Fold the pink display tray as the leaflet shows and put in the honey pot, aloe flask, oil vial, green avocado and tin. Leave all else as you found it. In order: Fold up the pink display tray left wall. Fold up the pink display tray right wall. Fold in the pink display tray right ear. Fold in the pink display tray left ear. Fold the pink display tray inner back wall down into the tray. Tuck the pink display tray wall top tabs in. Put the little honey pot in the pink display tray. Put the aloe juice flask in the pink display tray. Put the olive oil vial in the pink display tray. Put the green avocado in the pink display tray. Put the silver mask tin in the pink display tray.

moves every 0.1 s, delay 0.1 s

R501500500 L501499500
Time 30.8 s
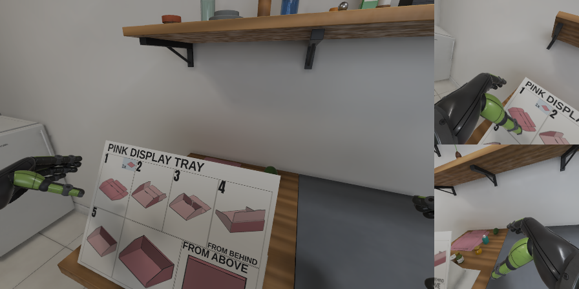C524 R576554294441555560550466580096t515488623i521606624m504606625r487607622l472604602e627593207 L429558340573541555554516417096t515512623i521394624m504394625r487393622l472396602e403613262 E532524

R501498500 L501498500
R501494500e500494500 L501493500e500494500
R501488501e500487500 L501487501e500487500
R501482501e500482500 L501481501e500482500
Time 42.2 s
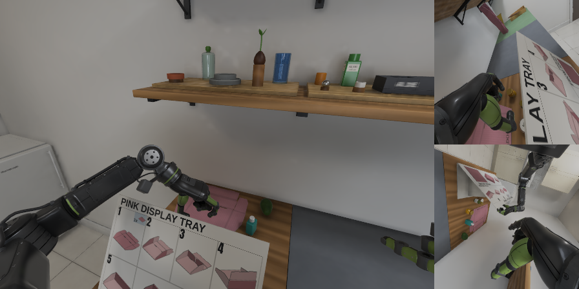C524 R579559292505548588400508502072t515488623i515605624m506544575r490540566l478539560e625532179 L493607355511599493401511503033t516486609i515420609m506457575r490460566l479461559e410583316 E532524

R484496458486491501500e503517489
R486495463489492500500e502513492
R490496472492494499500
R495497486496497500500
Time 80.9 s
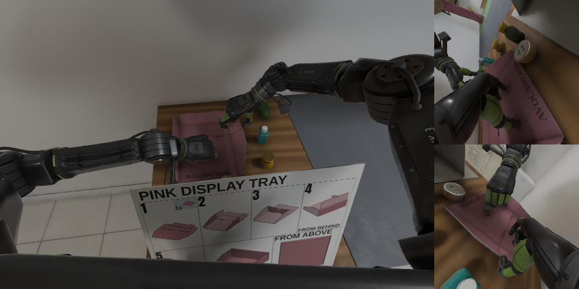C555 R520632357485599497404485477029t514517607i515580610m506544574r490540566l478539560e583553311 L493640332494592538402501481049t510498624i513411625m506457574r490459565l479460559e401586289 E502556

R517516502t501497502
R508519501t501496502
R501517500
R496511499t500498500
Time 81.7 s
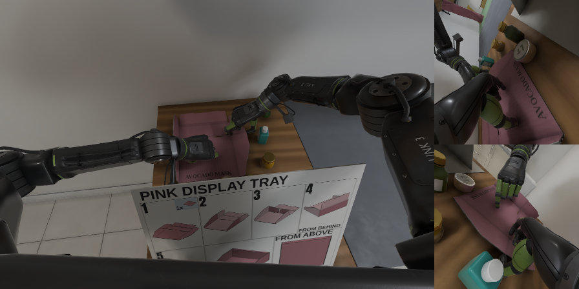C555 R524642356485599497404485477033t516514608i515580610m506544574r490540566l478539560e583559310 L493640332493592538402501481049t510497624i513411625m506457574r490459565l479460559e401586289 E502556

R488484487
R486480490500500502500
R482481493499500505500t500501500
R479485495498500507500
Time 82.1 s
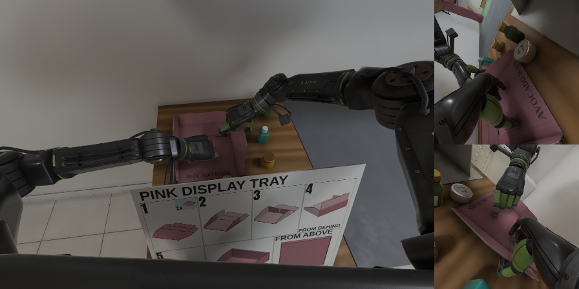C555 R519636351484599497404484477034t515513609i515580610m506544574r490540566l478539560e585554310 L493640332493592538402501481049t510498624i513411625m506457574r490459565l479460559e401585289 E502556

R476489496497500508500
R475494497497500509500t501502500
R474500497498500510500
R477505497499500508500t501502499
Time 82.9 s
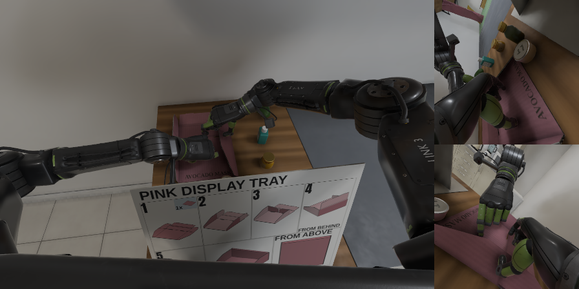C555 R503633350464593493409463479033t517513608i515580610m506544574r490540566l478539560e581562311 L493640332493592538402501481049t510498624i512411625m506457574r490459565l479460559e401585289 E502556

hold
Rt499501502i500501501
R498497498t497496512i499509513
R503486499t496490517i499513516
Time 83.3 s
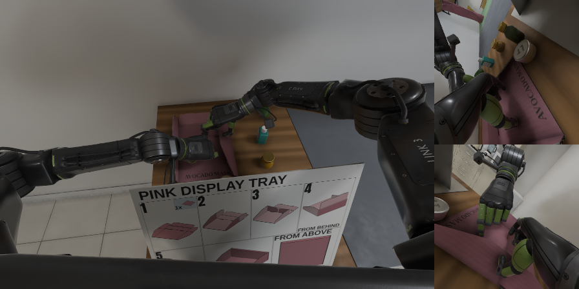C555 R502633350464593493409463479034t516513609i515581611m506544574r490540566l478539560e581561311 L493640332494592539402501481049t510498624i512412625m506457574r490459565l479460559e400586289 E502556

R508474501t491493513i500510511
R510464503t498496505
R510466508500505501500t504501501e514476497
R510479512500512502500t508500500e516483495
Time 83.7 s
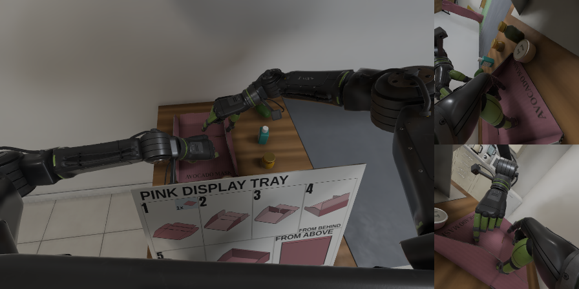C555 R506620350464593493409463480049t511505624i515593626m506544574r490540566l478539560e588552309 L493640332493592538402501481049t510497624i512410625m506457574r490459565l479460559e401585289 E502556

R510489516500516502500t503496500e516491495
R511494519500518502500t499495500e516497494
R511496521500519501500
R511497520500518501500
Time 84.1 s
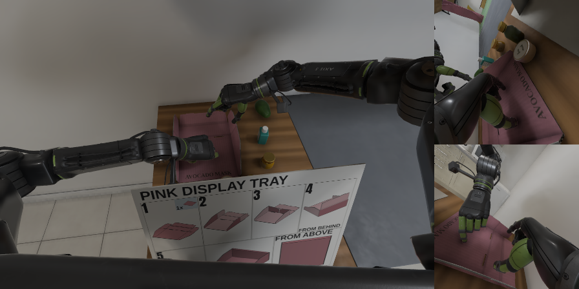C555 R511616358461592502408461503053t516501625i515593626m506544574r490540566l478539560e594549307 L493640332493592538402501481049t510497624i512411625m506457574r490459565l479460559e401586289 E502556

R510497520501518501500
R510496520501519502500
R510496521500519502500
R510496521501518501500
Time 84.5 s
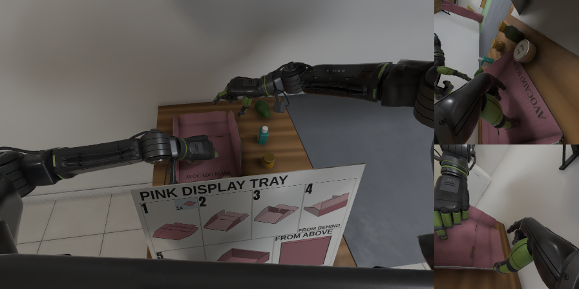C555 R515614368461591513413459528053t515500625i515593626m506544574r490540566l478539560e599548305 L493640332493592538402501481049t510497624i512411625m506457574r490459565l479460559e401586289 E502556

R509499519501517501500
R509503518500516501500
R504514513500512501500
R498528507
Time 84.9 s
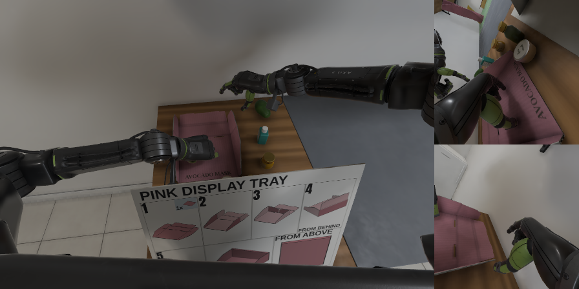C555 R519615375464591522422458547053t515500625i515593626m506544574r490540566l478539560e600549304 L493640332493592538402501481049t510498624i512411625m506457574r490459565l479460559e401586289 E502556

R489531505
R478524506
R467514503
R461506495501500499500
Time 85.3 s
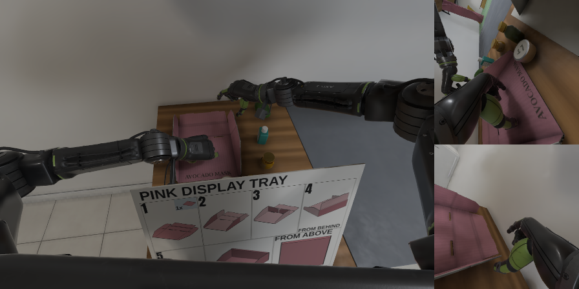C555 R512627379464590523425457551053t515500625i515593626m506544574r490540566l478539560e591560307 L493640332493592538402501481049t510498624i512411625m506457574r490459565l479460559e401586289 E502556

R462500484
R467500472t501501500
R478500463t502501500
R490500458t503500500
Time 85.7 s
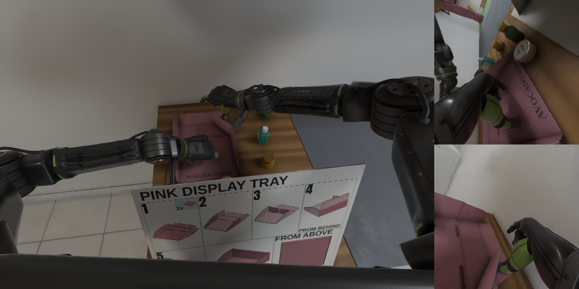C555 R497628370465591524424458550053t513501624i515593626m506544574r490540566l478539560e589560308 L493640332493592538402501481049t510498624i512411625m506457574r490459565l479460559e401586289 E502556

R501499461
R509500467t503499500
R506499486
R496496511
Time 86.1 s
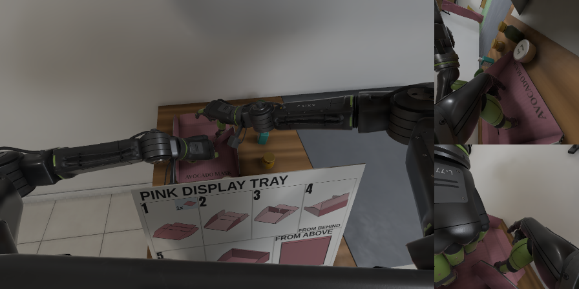C555 R498627355465591524425458550053t516501625i515593626m506544574r490540566l478539560e596561305 L493640332493592538402501481049t510497624i512411625m506457574r490459565l479460559e401586289 E502556

R492489529
R494482536
R500474531t499499500 L496505499t505502500
R505466517 L496492499t505503500i502495500l500500501
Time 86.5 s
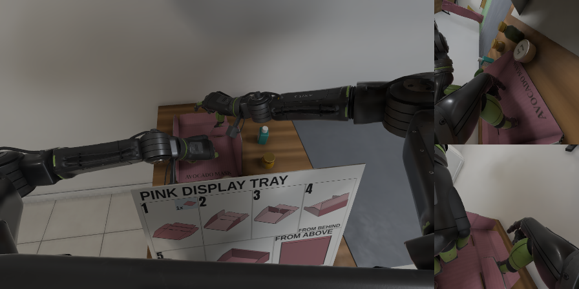C555 R496622366465591524425458550053t516501624i515593626m506544574r490540566l478539560e589553309 L493640332493592538402501481049t510497624i512410625m506457574r490459565l479460559e401585289 E502556

R511471502501498499500t499500500 L497476499t505505500i502496500r500501501e495484506
R516483488503493496500 L500460498t502504500i501497500m500500501
R519494481504490495500 L501455496
R519498480504490495500 L501454498t500499500i500501500
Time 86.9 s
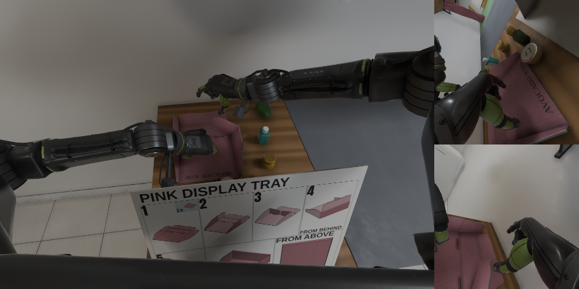C556 R501612365467591524420459544053t515500624i515593626m506544574r490540566l478539560e594542306 L492629331493593537402500480056t515502624i515405625m506457574r490460566l478460559e399577291 E502556

R520501481503491494500 L496463506499498498500i500502500
R520501481503491494500 L488473516498495494500t500498500
R518502481503491495500 L482484524498491490500
R518501481503491495500 L479492530498489488500
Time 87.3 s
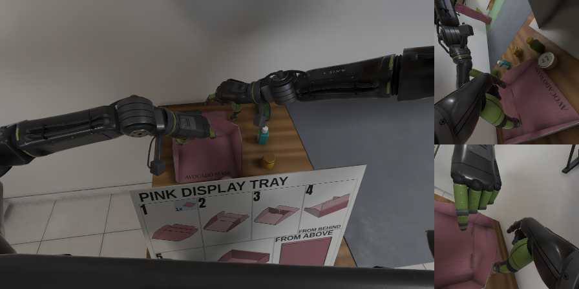C556 R508612358471592525412464531053t515500624i515593626m506544574r490540566l478539560e598539303 L490615334495593535403504477054t515500624i515406625m506457574r490460566l478460559e396572291 E502556

R518501480503490494500 L477496532497488487500
R518501479504490494500 L477496532497488486500
R513501478505489494500 L477496532498488486500e492497490
R505502475505487493500 L477496532498488487500
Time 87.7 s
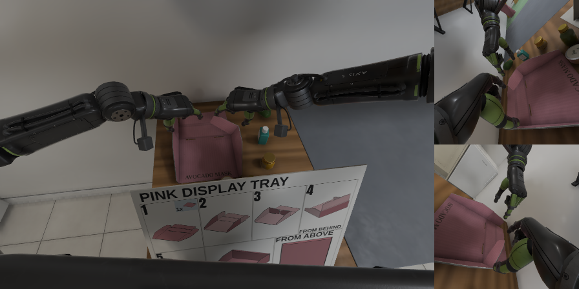C556 R518614349475593527405471514053t515500624i515593626m506544574r490540566l478539560e605534298 L479613350510595531412523458054t515500624i515406625m506457574r490460566l478460559e390571284 E502556

R493503473505486492500 L477497532497488487500
R479504473505485491500 L477498532497488487500
R470503474505485491500 L478499531498489488500
R466503474506485491500 L479502529498489488500
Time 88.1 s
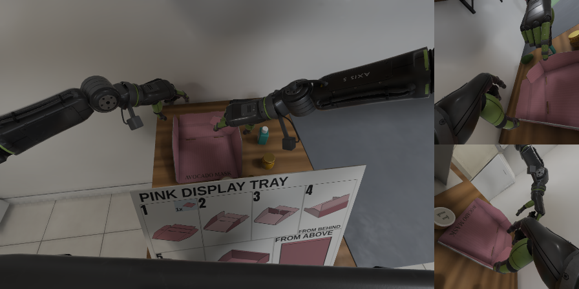C556 R512616338480593530402483490053t515500624i515593626m506544574r490540566l478539560e596527301 L469612365523593530428537441054t515500624i515406625m506457574r490460566l478460559e389571282 E502556

R466504474506485491500 L485511520498492491500
R468506473506485491500 L495522507
R475512476505489494500 L501520500
R485521479503494497500 L502509498
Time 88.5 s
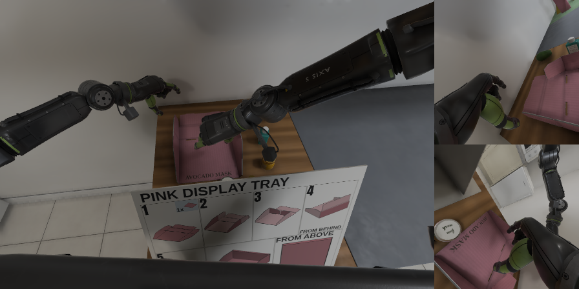C556 R498619326486593534405498468053t515500624i515593626m506544574r490540566l478539560e578521306 L465619372530591530437542434054t515500624i515406625m506457574r490460566l478460559e391576282 E502556

R494528482501497499500
R500531485
R502531488
R502529489500500500500
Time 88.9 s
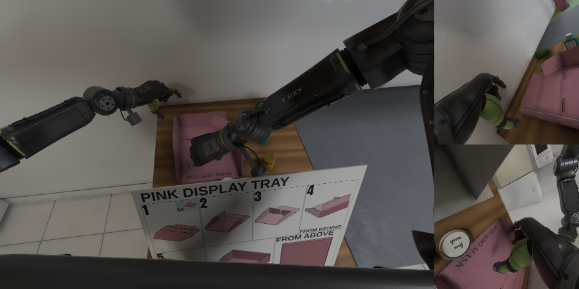C556 R495631320486593535407500464053t515500624i515593626m506544574r490540566l478539560e575531310 L465620372529591530437542435054t515500624i515406625m506457574r490460566l478460559e391576282 E502556

R501525491
R501520495e495518504
R501513498e497511502
R503512500 Le500499502
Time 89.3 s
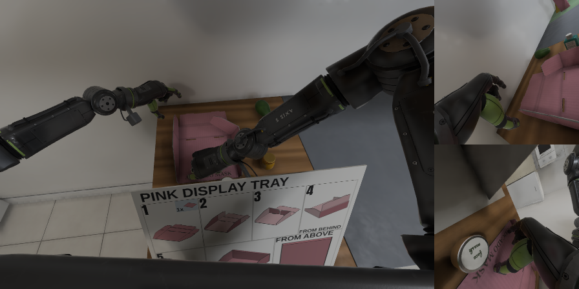C555 R495640317486592536407499464055t513499624i512593625m506544574r490540566l478539560e573538312 L465620372529591530437542435054t515500624i515406625m506457574r490460566l478460559e391576283 E502556

Ri504500500
Rt505503501
Ri505500501
Ri506499501
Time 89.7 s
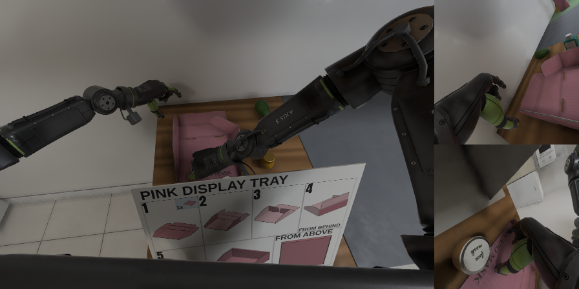C555 R495639318486592536406499465055t512499624i512594624m506544574r490540566l478539560e573537312 L465620372529591530437542435054t515500624i515406625m506457574r490460566l478460559e391575284 E502556

Rt506503501
Rt506503501i507499501 L501500502
Rt506504501
Rt506504501i507499502
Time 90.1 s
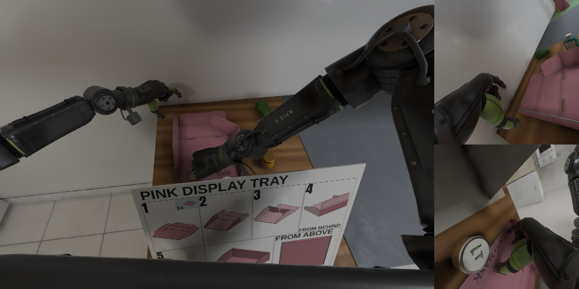C555 R495639318486592536406499465055t513499624i513594625m506544574r490540566l478539560e573537312 L465620373529591530437542435054t515500624i515406625m506457574r490460566l478460559e391575284 E502556

Rt506504501i507498502
hold
Rt503503501i504497501 L501502500
Rt502507501i502493501m500500498r500500499l501500499 L503513502
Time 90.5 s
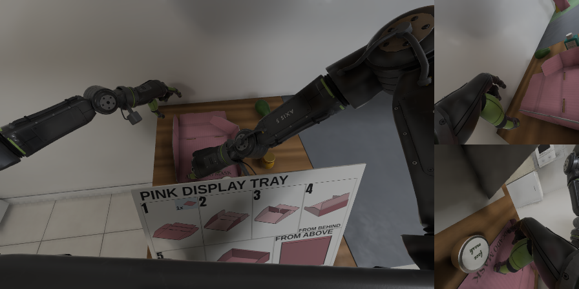C555 R495639318485592536406499465055t514499624i514594626m506544574r490540566l478539560e574537312 L465620373529591530437542435054t515500624i515406625m506457574r490460566l478460559e391575284 E502556

Rt502513501i502487501m500500497r500500497l501500497 L508522505
Rt502519501i502482501m500500497 L520519511
Rm500500497r500500497l501500497 L531510513
Ri504483501m500500497r500500497 L538504506
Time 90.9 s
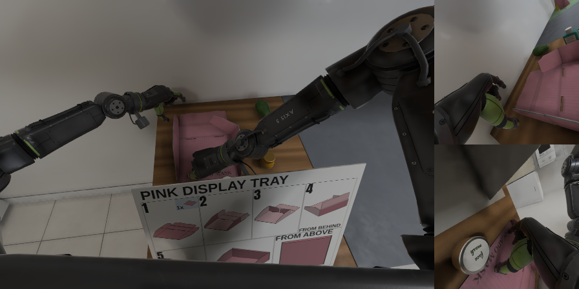C555 R495639317485592536407499464052t511501625i512592625m506544571r490540563l479539557e574537312 L471627376529591530437542435054t515500624i515406625m506457574r490460566l478460559e398581289 E502556

Rt505514501i504485501m500500497r500500497l501501498 L540501495
Rt505513500i504486501m500500497r500500497l500500498 L537500483
Rt505512500m500500497r500500497l500500498 L530499474500499500500
Ri504487501m500500497l500500498 L520499466
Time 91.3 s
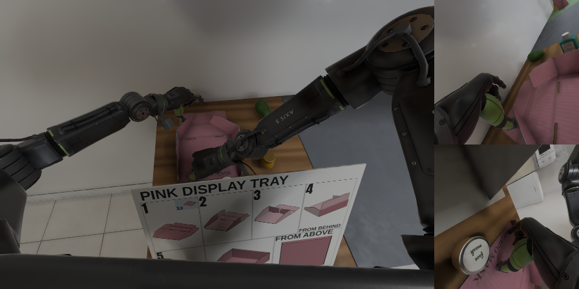C555 R495639317485592536407499464050t510503625i512593625m506544567r490540560l479540554e574537312 L487628372529591530436542435054t514500624i515406625m506457574r490460566l478460559e404588290 E502556

Rt505510501i504488501m500500497r500501498l500501498 L510499462t502500500
Rt505506501i504491501m500500497 L500500465
Rt505504501i504493501m500501499r499501499l500501499 L496501476t503497499i500506496
Rt505502501i504495501m500501501r499502500l500501501 L499499500t502492494i500514485
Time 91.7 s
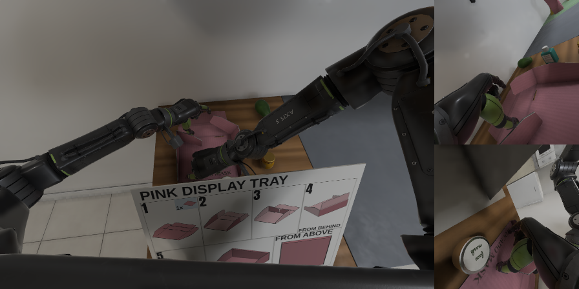C555 R495639317485592536407499464050t510503624i512593625m506544564r491541558l479540552e573537312 L491627358529591530437542435052t514499624i515406625m506457574r490460566l478460559e401592283 E502556

Rt505501501i504497501m500500503r500501502l500500502 L504494521t502488485i501514483
Rm500499504r500500503l500499503 L501487534t500490484i501510488
Rt505500500i503498501m500499504r500499503l501499503 L497480535t500491489i501510496
Ri503499501m500500504r500499503l501499503 L495471527500499500500t501490495i501507499
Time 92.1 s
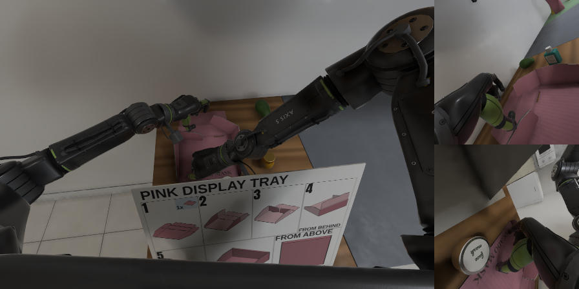C555 R495639317485592536407499464050t510503625i512593625m506544567r490541560l478540554e573537312 L490624366529591530437542435029t516484609i516424608m506457574r490460566l478460559e403587290 E502556

Rt505499500m500500503r500499503 L496469517498496501500t501491498i501505500
Rm500500503l500500502 L499480510495491501500t500498499i500503500
Rr500500502 L502494506493486501500t500501500
Rt505498501l500500501 L503500505492484502500t500501500
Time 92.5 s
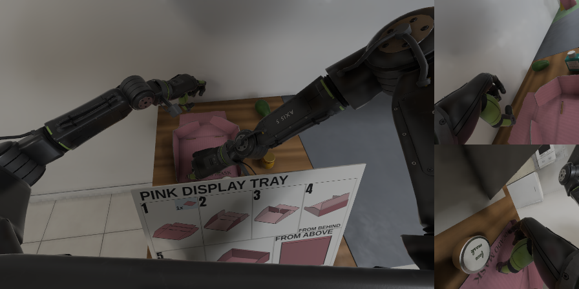C555 R495639318485592536407499464050t510503624i511593625m506544571r490540563l479540557e574537312 L489614373526593528443538427017t517476606i517431608m506457574r490460566l478460559e406585294 E502556

Rm500500501 L502501506492484502500
Rr500500501l500500501 L502502507493483502500t500497499i501504499m500500499r500500499l501500499
Rt505498500 L502503507493483502500t500498500i500501500m499500500r500499500l501501500
Rt505499500 L503504506492484502500t500496500i500504499m500500499r500500499l500500499
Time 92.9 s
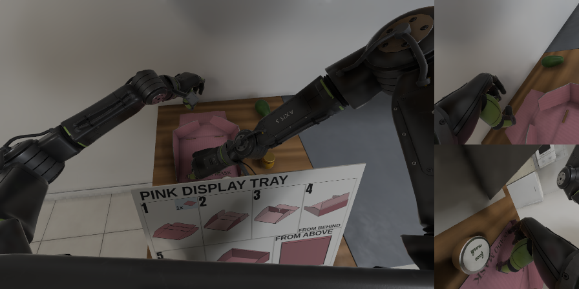C555 R495639317485592536407499464050t510503625i511593625m506543572r490541564l479539558e573537312 L490615375518596523461529413016t517476606i517433607m506457574r490460566l479460559e412587297 E502556

Rt505500500i504497501m500500499r500500499l501500499 L503504506491484502500t500499501i499498501m500500501r500500501l500500501
Ri504498501 L504504507492484502500
Rt505499501 L503504507492484502500i500498500
L502505506492484502500
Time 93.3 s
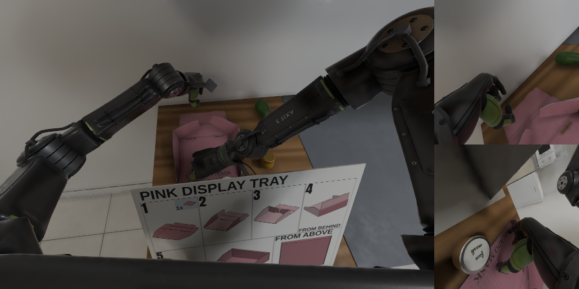C555 R495639317485592536407499464050t510503624i512593625m506544572r490541564l479539558e573537312 L491617378510598514486515402014t517474607i517433608m506457575r490460566l479461560e424588303 E502556

Ri503499501 L502505506492484502500
Rt505498500m500500501 L503505506492485502500m500500499
Rt505499500i504498500 L503505506492485502500
Rt505503501i504494501m500500499r500500499 L502505505492484502500
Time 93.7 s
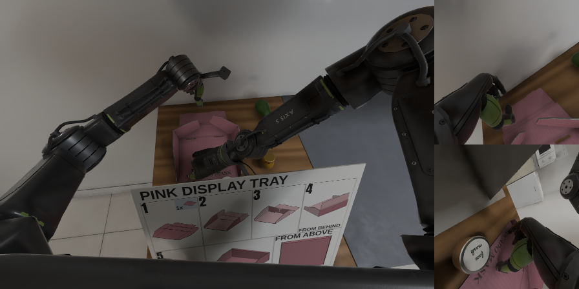C555 R495639317485592536407499464050t510503624i511593625m506543572r490540564l479539558e573537312 L492619381506600504510503401014t517474607i517433607m506457574r490460566l479461560e434587307 E502556

Rt505503501m500500497r500501498l500500498 L501505505492484502500
Rt505501500i503496501 L502509506493486502500
Rt505500500 L503516506494489502500
Ri504497501 L502528505497494501500
